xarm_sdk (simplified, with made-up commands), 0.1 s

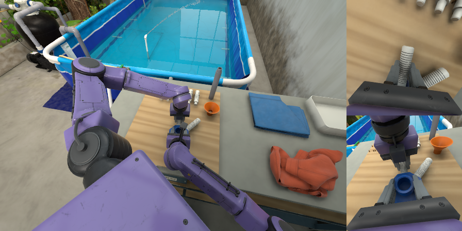R 358 294 95, 61 57 -55, 68 -73 0, 46. L 430 362 51, 8 8 -99, 69 -72 0, 27. Base. Head 47 53. Camera 101 55 677, 41 44 -80, 73 -68 0
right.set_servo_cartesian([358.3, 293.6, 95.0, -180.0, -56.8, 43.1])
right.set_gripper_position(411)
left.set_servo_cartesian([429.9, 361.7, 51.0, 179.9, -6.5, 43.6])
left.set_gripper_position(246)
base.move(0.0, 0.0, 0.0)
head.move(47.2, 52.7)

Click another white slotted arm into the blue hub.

right.set_servo_cartesian([356.2, 291.7, 95.0, -180.3, -56.9, 43.3])
right.set_gripper_position(320)
left.set_servo_cartesian([431.3, 363.5, 50.7, 180.0, -5.9, 43.6])
left.set_gripper_position(373)
head.move(47.1, 52.6)
